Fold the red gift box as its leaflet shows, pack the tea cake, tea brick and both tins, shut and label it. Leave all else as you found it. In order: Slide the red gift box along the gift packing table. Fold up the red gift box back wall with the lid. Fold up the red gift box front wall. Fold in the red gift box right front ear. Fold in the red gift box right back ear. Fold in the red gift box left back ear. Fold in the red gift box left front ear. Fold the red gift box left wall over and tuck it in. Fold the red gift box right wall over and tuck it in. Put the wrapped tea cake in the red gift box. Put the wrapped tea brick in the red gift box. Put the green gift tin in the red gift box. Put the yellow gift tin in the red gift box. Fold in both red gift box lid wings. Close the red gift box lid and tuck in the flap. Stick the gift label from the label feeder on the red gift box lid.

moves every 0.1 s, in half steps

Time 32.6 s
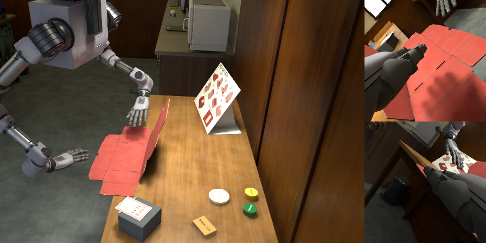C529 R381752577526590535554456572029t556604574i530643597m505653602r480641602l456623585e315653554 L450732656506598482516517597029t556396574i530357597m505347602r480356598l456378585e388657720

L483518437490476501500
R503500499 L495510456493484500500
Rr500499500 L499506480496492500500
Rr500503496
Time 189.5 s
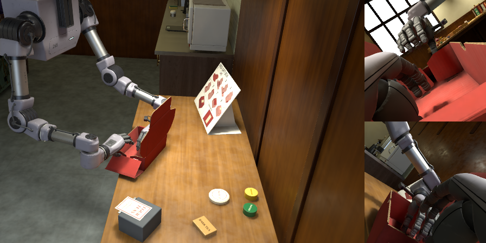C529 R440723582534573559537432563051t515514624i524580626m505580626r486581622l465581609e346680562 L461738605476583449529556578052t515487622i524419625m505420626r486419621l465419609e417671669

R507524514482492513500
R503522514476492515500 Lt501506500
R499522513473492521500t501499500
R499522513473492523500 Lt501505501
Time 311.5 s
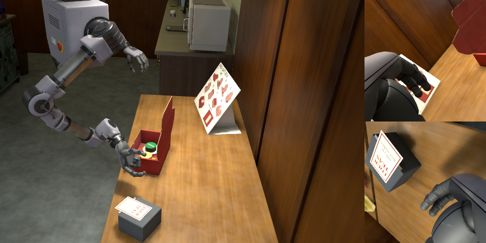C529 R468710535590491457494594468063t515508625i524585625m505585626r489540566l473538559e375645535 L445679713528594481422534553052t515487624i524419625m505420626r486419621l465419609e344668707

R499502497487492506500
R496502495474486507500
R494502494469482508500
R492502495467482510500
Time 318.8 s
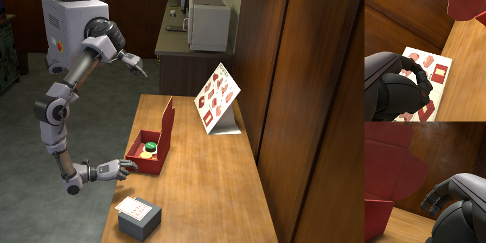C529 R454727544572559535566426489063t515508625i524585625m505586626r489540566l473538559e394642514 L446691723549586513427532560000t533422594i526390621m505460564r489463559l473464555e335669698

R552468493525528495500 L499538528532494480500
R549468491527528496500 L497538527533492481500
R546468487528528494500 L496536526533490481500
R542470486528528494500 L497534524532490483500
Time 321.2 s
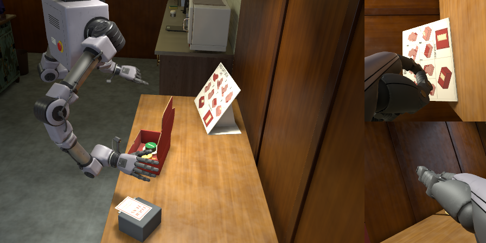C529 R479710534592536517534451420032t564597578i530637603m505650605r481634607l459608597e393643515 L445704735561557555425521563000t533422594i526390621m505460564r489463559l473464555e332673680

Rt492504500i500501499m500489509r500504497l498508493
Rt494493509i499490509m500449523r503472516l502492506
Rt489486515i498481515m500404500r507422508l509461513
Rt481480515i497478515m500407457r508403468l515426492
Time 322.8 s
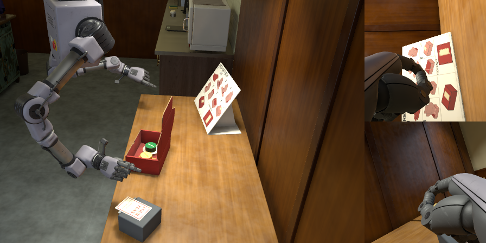C529 R460710522593536501520451415000t532578594i526610622m505540564r489537558l473536554e375643518 L461704726570557544436521574000t533422594i526390621m505460564r489463559l473464555e339673689

B494511430
B494512425
B494512422
B494512419
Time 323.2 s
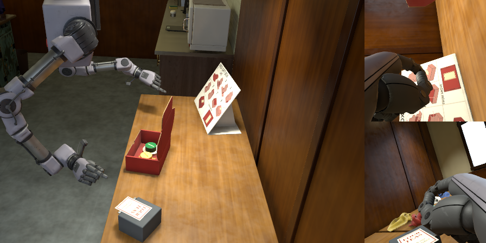C529 R433710512591536480501451413000t532578594i526610622m505540564r489537558l473536554e350643527 L479704711578557527455521587000t533422594i526390621m505460564r489463559l473464555e351673702

B494512418
B494513420
B494512423
B494512424
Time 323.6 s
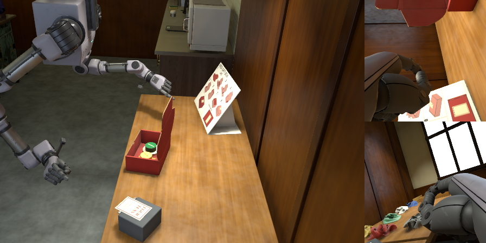C529 R402710509584537459480451415000t532578594i526610622m505540564r489537558l473536554e325643542 L494704690582557508476521595000t533422594i526390621m505460564r489463559l473464555e368673712

B495510431
B495510437
B495508445
B496507452
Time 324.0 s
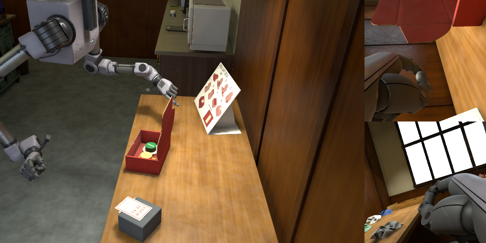C529 R381710510576536446466451419000t532578594i526610622m505540564r489537558l473536554e308643559 L502704675582557495492521598000t533422594i526390621m505460564r489463559l473464555e383673717

B497506462
B498504472
B499502484
hold
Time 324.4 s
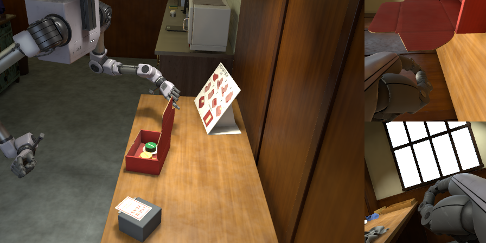C529 R370710512571536440459451423000t532578594i526610622m505540564r489537558l473536554e302643567 L505704665581557487501521598000t533422594i526390621m505460564r489463559l473464555e390673718

hold
hold
hold
hold
R507500497505502496500
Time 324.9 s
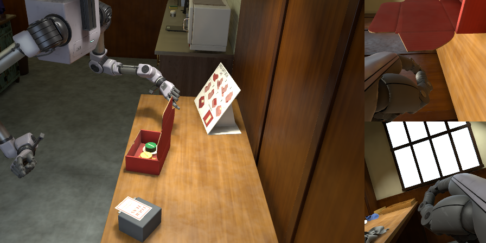C529 R370710512571536440459451423000t532578594i526610622m505540564r489537558l473536554e302643567 L505704665581557487501521598000t533422594i526390621m505460564r489463559l473464555e390673718

R513502494512506493500
R521504490519510489500
R527502487527514484500
R530502483531516482500
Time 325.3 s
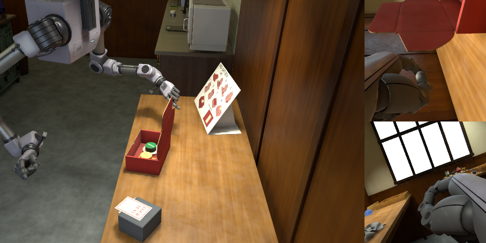C529 R374711510570539440450465420000t532578594i526610622m505540564r489537558l473536554e302644568 L505704665581557487501521598000t533422594i526390621m505460564r489463559l473464555e390673718

R530502486530516479500
R530502486528514478500
R527500487528514478500
R529500485528514478500
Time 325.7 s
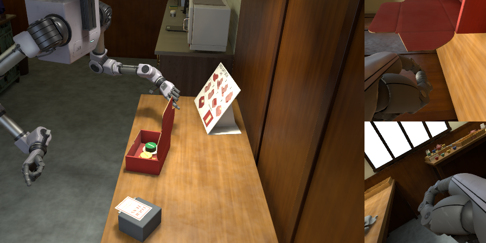C529 R380711508570540441440489421000t532578594i526610622m505540564r489537558l473536554e303646568 L505704665581557487501521598000t533422594i526390621m505460564r489463559l473464555e390673718

R529500488528512478500
R529502488528512478500
R528502489529514476500
R530502491529514476500
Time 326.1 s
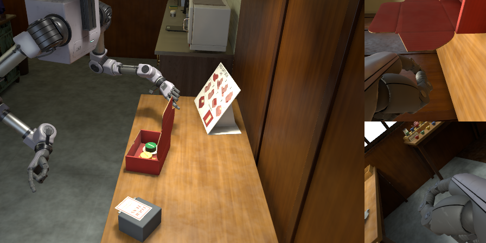C529 R387711505571541443432519429000t532578594i526610622m505540564r489537558l473536554e305648566 L505704665581557487501521598000t533422594i526390621m505460564r489463559l473464555e390673718

R530504491528512478500
R529506492528512478500
R530506493528512478500
R533506497528512478500
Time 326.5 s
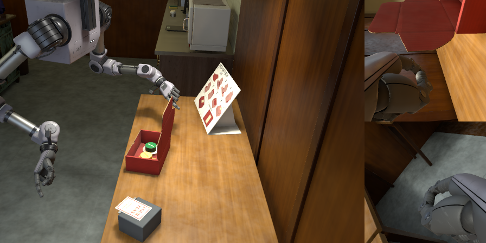C529 R393712503573540445432545442000t532578594i526610622m505540564r489537558l473536554e307650563 L505704665581557487501521598000t533422594i526390621m505460564r489463559l473464555e390673718

R534508498530512479500
R533508500530512479500
R537508502530512479500
R536510504532512480500
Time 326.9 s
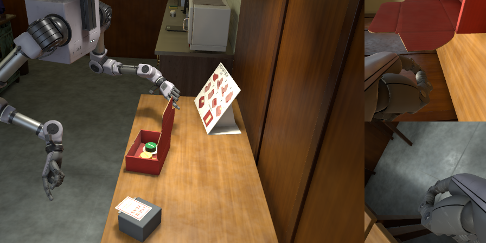C529 R401714503575540447436566460000t532578594i526610622m505540564r489537558l473536554e310653560 L505704665581557487501521598000t533422594i526390621m505460564r489463559l473464555e390673718

R539510506532510480500
R539510506531510482500
R541512507531512482500
R543510511532512483500
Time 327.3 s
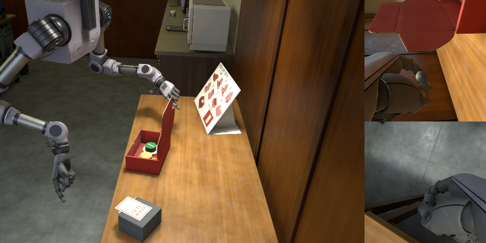C529 R409717505576541450445582483000t532578594i526610622m505540564r489537558l473536554e314655555 L505704665581557487501521598000t533422594i526390621m505460564r489463559l473464555e390673718

R545508512533510481500
R545508512532510483500
R545508512534512484500
R548504514534512484500
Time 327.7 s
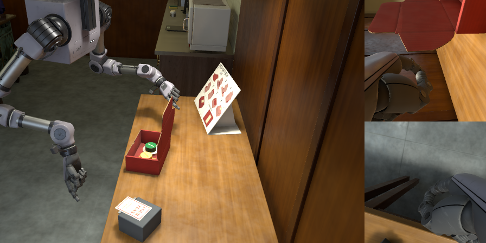C529 R419719508578543454456589508000t532578594i526610622m505540564r489537558l473536554e319658549 L505704665581557487501521598000t533422594i526390621m505460564r489463559l473464555e390673718

R550502515534512484500
R548502514533512485500
R551500513535512487500
R551498513534514488500
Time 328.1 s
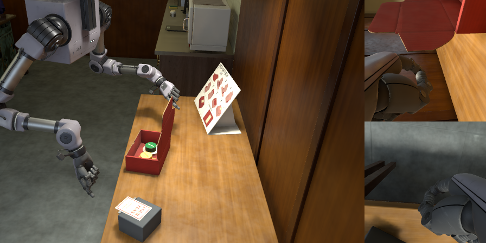C529 R429719511578545457468588534000t532578594i526610622m505540564r489537558l473536554e325660543 L505704665581557487501521598000t533422594i526390621m505460564r489463559l473464555e390673718

R551498513534514488500
R550496515534514488500
R550494515534514488500
R551490513535514489500
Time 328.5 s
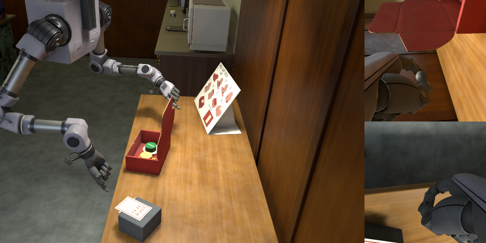C529 R439718514578548460479581555000t532578594i526610622m505540564r489537558l473536554e332662538 L505704665581557487501521598000t533422594i526390621m505460564r489463559l473464555e390673718

R549490512535514489500
R549488512535514489500
R549488512535514489500
R549486512536514492500
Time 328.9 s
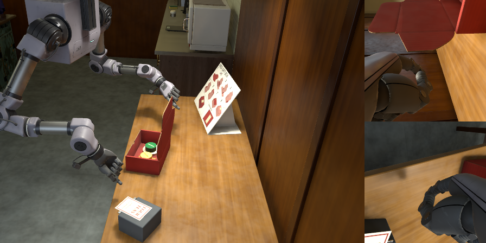C529 R451716517578552465494562578000t532578594i526610622m505540564r489537558l473536554e339663533 L505704665581557487501521598000t533422594i526390621m505460564r489463559l473464555e390673718

R546486513536514492500
R545484512534512491500
R543484511534512491500
R546482510536514492500
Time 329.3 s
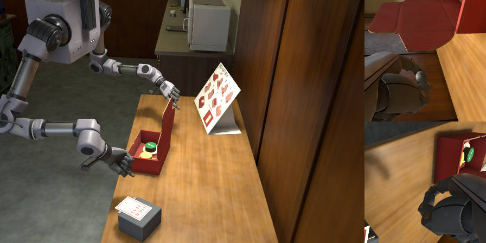C529 R459713520577556470504543590000t532578594i526610622m505540564r489537558l473536554e346664529 L505704665581557487501521598000t533422594i526390621m505460564r489463559l473464555e390673718

R546482510536514492500
R545482512536514492500
R538482510533512493500
R525488506520508494500
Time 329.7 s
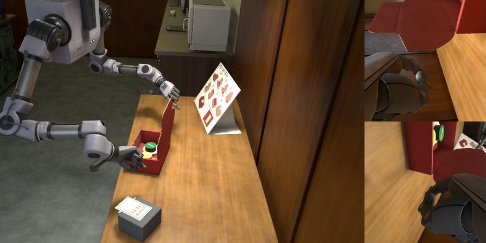C529 R470709523578559478517515597000t532578594i526610622m505540564r489537558l473536554e352665528 L505704665581557487501521598000t533422594i526390621m505460564r489463559l473464555e390673718

R509496501507502497500
hold
hold
R517494504515506495500
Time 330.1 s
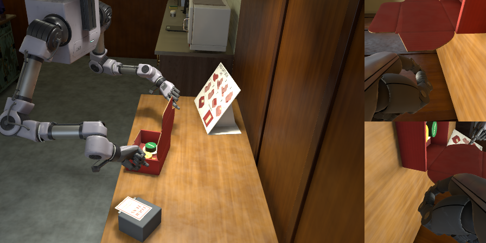C529 R471709523579558479518511598000t532578594i526610622m505540564r489537558l473536554e353665527 L505704665581557487501521598000t533422594i526390621m505460564r489463559l473464555e390673718

R533486507529512492500
R541482510534514491500
R540484509534514491500
R529490507526510493500
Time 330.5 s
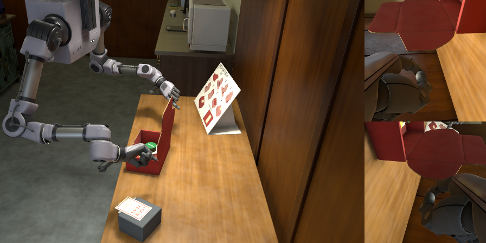C529 R479705525580558484527488595000t532578594i526610622m505540564r489537558l473536554e358667528 L505704665581557487501521598000t533422594i526390621m505460564r489463559l473464555e390673718

R519492503518508495500
hold
hold
hold
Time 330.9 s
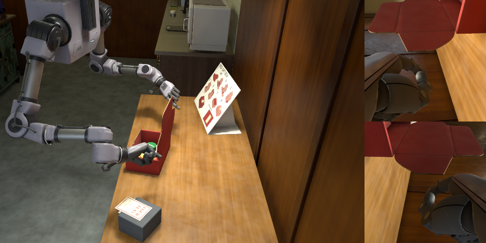C529 R481704525581557486530480593000t532578594i526610622m505540564r489537558l473536554e359667528 L505704665581557487501521598000t533422594i526390621m505460564r489463559l473464555e390673718

R505500510 L500500488
R509500523 L502500475
R508500529 L502500463500502500500
R502500530 L499500461
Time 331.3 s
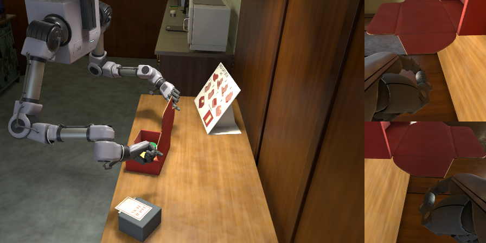C529 R483704529581557486530480593000t532578594i526610622m505540564r489537558l473536554e360670532 L505704661581557487501521598000t533422594i526390621m505460564r489463559l473464555e390676712

R492500528 L489500469500502500500
R482500521 L481498481
R473500516501500498500 L474500488
R473500513 L469500492
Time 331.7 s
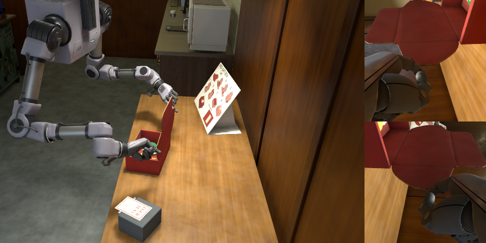C529 R479704534581557486530479593000t532578594i526609622m505540564r489537558l473536554e356671535 L502704656581556486502521598000t533422594i526390621m505460564r489463559l473464555e386677705

R473500513 L467502496
R473502516i500502499 L471500498
R474502519i500502499 L470502495
R477502521 L470502491i500495499
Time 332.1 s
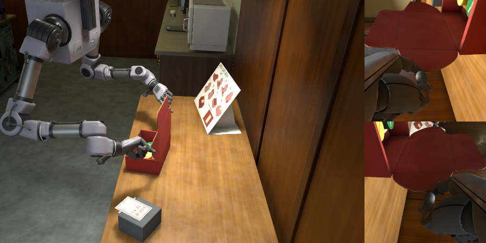C529 R475704536581556486530479593000t532578594i526604624m505540564r489537558l473536554e350669535 L496704655581556486502521598000t533422594i526395623m505460564r489463559l473464555e380676704

R478502524 L470504488i501492498
R478504526i501509497 L472504484i501491498
R483504527i501511496 L472504480i501487495
R487502527i501511496 L475502479i501488495
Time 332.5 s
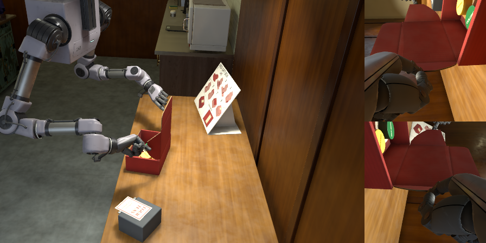C529 R469705541581556487530479593000t532578594i526605623m505540564r489537558l473536554e345669537 L489705652581556486502521598000t533422594i526395623m505460564r489463559l473464555e373675699

R492500528499498502500i501511496 L477502476i501489495
R495500530i501510496 L483500475500502500500
R499500531500494500500 L487500473500504500500
R503500528500492500500 L492500471500508500500
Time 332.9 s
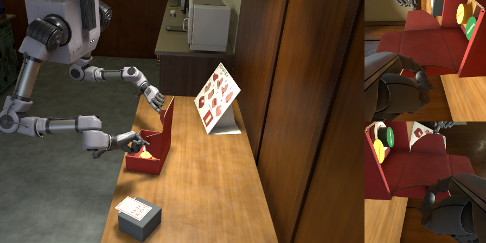C529 R468705547581557488528479594000t532578594i527614620m505540564r489537558l473536554e344671543 L485705647581556485504521598000t533422594i527387620m505460564r489463559l473464555e369675691

R509498527500486500500 L496498469500514500500
R512496526500480500500i500502499 L502498471500518500500i500498499
R517498522500474500500i500501499 L509498475500524500500
R521500516500472500500i500501499 L512498477500528500500i500499500
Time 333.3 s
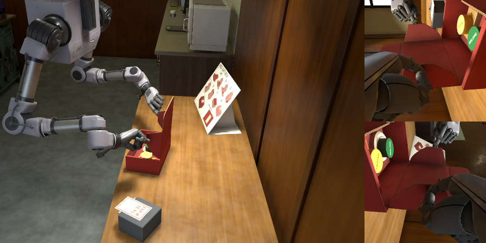C529 R470705553582557499515480597000t532578594i527614620m505540564r489537558l473536554e350673544 L485705641579556475516520597000t533422594i527387620m505460564r489463559l473464555e374677690

R520498513502476501500i500500499 L513498480500526500500
R513498509502480501500i500501499 L511498483499522502500i500499500
R506500502 L507500493499514502500i500499500
R501500491i500502500 L504500505
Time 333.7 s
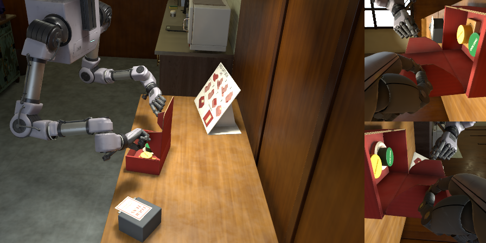C529 R473704555582557511502479598000t532578594i527611620m505540564r489537558l473536554e357674542 L487704637574557463531521593000t533422594i527389621m505460564r489463559l473464555e382679695

R496500473500500500500i500499501 L504500524
R494500458i500501500 L506500539i500498499
R492500450i500501500 L509500549i500499499
R492502452502502501500i500501500 L510500551499498502500
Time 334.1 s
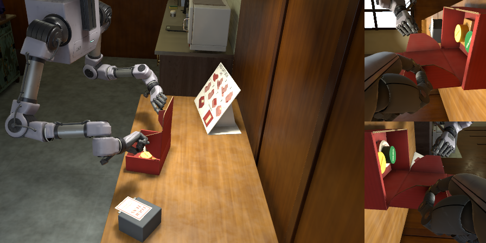C529 R472704549582557511501479598000t532578594i527611620m505540564r489537558l473536554e356669533 L488704643573557463531521593000t533422594i527388621m505460564r489463559l473464555e385677707

R494504465510506511500 L505502537494496513500
R495508478519510519500i500498501 L502504523490496527500i500501500
R499508487523512524500 L502504511487494535500i500502501
R501508491524514525500 L505504508487492535500
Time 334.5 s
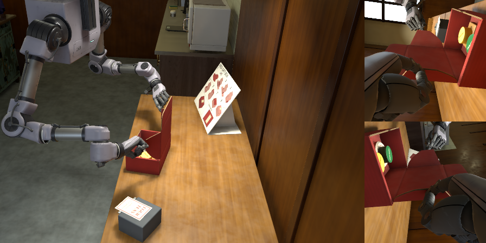C529 R471706542575565513510469595000t532578594i527611621m505540564r489537558l473536554e356666528 L489705650565566461524531592000t533422594i527389621m505460564r489463559l473464555e390673718

R501506491524514525500 L507502504487492535500
R503506492524514525500 L508502503487492535500
R504504493526514526500 L511502502487492535500
R503504495525514523500 L513500499487490535500
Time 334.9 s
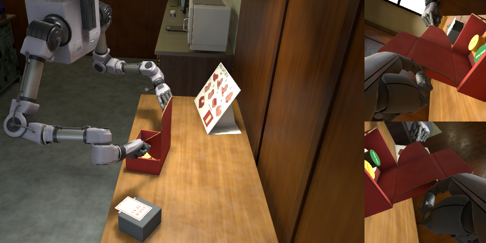C529 R471708541563575519527456585000t532578594i526610621m505540564r489537558l473536554e359667527 L490706651549576458508544589000t533422594i526390621m505460564r489463559l473464555e395673720

R502504494525514523500 L514500497487490535500
R503504492525514523500 L513498494486490534500
R504502493525514523500 L514500493487490532500
R503502495524514522500 L515498491487490532500
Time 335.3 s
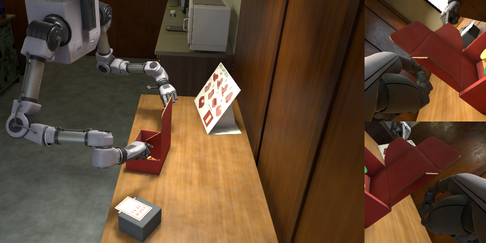C529 R471709540554580526542448574000t532578594i526610621m505540564r489537558l473536554e361667527 L492706650534582453492552585000t533422594i526390621m505460564r489463559l473464555e400674719

R500502496520512517500 L516498489486490534500
R501502498512508510500 L516498489486490534500
R501500498506502506500 L516498489487490535500
L515498488488490533500
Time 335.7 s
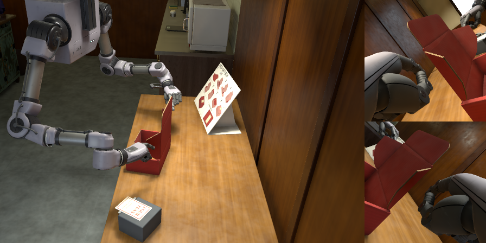C529 R471709539546582533553444564000t532578594i526610621m505540564r489537558l473536554e362667527 L495706647515583446470556577000t533422594i526390621m505460564r489463559l473464555e406675716

L511498490493494519500
hold
L499500502500500500500
hold
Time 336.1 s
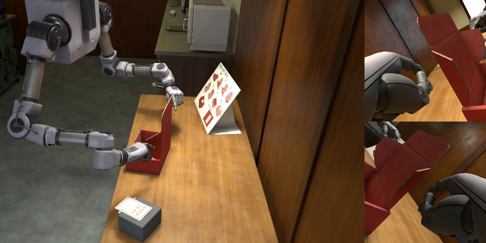C529 R471709539546582533553445564000t532578594i526610621m505540564r489537558l473536554e362667527 L496706646509582444463555575000t533422594i526390621m505460564r489463559l473464555e408676714

L501500498499498502500
L506498494494496513500
L511498490490492527500
L516498489487492535500
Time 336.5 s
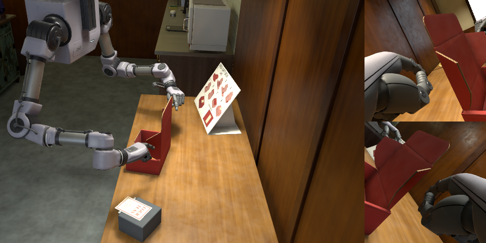C529 R471709539546582533553445564000t532578594i526610621m505540564r489537558l473536554e362667527 L497705645503580441455554571000t533422594i526390621m505460564r489463559l473464555e409676713

R500500500 L516498489487492535500
L515498491487490535500
L515498491489490536500
L513500491490492534500
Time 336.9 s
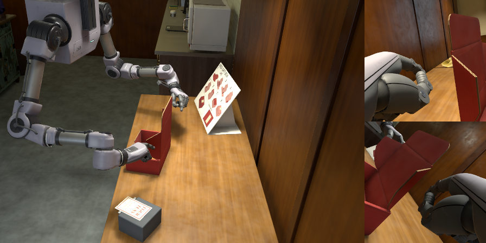C529 R471709539546582533553445564000t532578594i526610621m505540564r489537558l473536554e362667527 L500705642487573433437546563000t533422594i526390621m505460564r489463559l473464555e414676710

L513498491488492533500
L513498491489490536500
L513498491489490536500
L513500491489492536500
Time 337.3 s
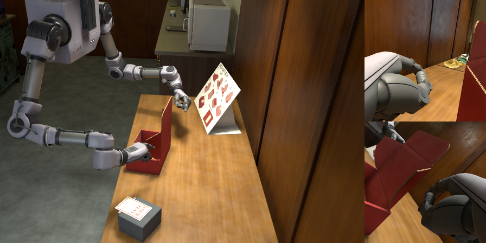C529 R471709539546582533553445564000t532578594i526610621m505540564r489537558l473536554e362667527 L502704640474562426423533555000t533422594i526390621m505460564r489463559l473464555e418677708

L513500491490492534500
L513498491490490534500
L512498493488490533500
L511498490487492535500
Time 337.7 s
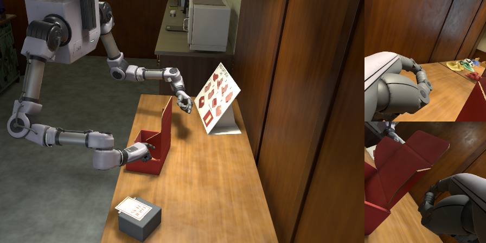C529 R471709539546582533553445564000t532578594i526610621m505540564r489537558l473536554e362667527 L504703638465548420414517548000t533422594i526390621m505460564r489463559l473464555e421677705

L511500490489492536500
L510500488489492536500
L510498488488492533500
L508498491491494525500
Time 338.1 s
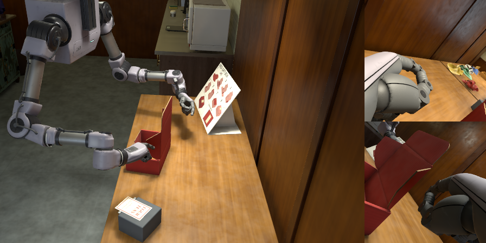C529 R471709539546582533553445564000t532578594i526610621m505540564r489537558l473536554e362667527 L506702635459530414409497542000t533422594i526390621m505460564r489463559l473464555e424677702

L504498493494496517500
hold
hold
L500500500500500500500
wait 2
Lt500507508m500501504
